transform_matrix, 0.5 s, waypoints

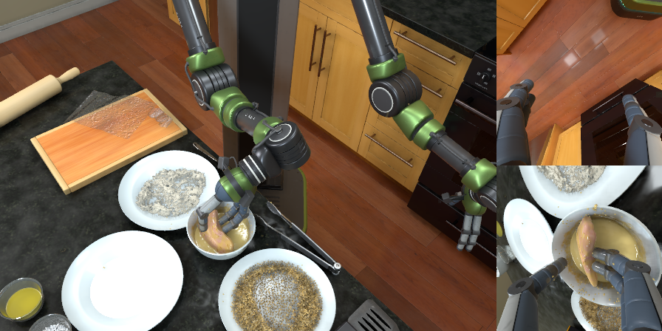R 647 -46 995, 23 -41 -88, -50 73 -47, 36, tips 0 -27 145, 12 27 147, -12 26 147. L 442 593 776, 0 0 -100, -100 0 0, 126, tips 0 75 145, 12 -74 147, -12 -74 147. Camera 1198 56 1809, -66 -4 -75, -7 100 1
right matrix: -0.837 -0.497 0.230 0.647 -0.546 0.732 -0.407 -0.046 0.034 -0.466 -0.884 0.995; gripper: 0.036; thumb: 0.000 -0.027 0.145; index: 0.012 0.027 0.147; middle: -0.012 0.026 0.147
left matrix: 0.000 -1.000 -0.002 0.442 -1.000 0.000 -0.001 0.593 0.001 0.002 -1.000 0.776; gripper: 0.126; thumb: 0.000 0.075 0.145; index: 0.012 -0.074 0.147; middle: -0.012 -0.074 0.147

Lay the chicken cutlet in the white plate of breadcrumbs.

right matrix: -0.866 -0.493 0.084 0.648 -0.464 0.731 -0.501 -0.045 0.186 -0.473 -0.862 0.997; gripper: 0.035; index: 0.012 0.026 0.147; middle: -0.012 0.025 0.146
left matrix: 0.000 -1.000 -0.001 0.442 -1.000 0.000 0.000 0.593 0.000 0.001 -1.000 0.775
